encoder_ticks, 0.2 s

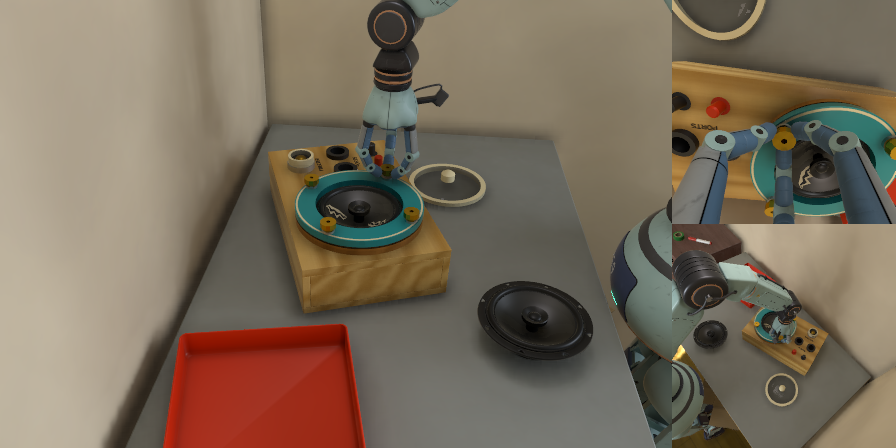R joints 2 29 102 1 45 -99, 502 -21 138, 0 0 -100, -12 99 0, 18, tips 0 -17 146, 15 8 147, -15 8 146. Torso joints 318. Base. Camera 318 918 688, 23 -78 -58, -96 -28 1
2076,2381,3203,2055,2557,916,18,0,-17,146,15,8,147,-15,8,146,318,0,0,2048

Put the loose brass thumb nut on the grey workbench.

2075,2380,3205,2055,2558,581,4,0,-9,142,3,0,140,-1,4,139,318,0,0,2048
